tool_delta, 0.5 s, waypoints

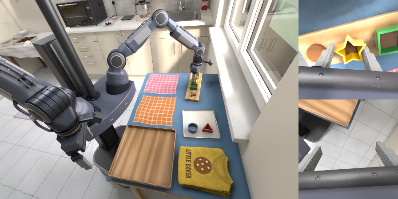R -265 436 242, 0 100 0, 27 0 -96, 110. L 266 663 891, -1 100 0, -61 -1 -79, 55. Base. Camera 716, -9 68 73, 99 12 0

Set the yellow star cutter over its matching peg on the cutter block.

R500500500 L499500504500500500514 B500500500
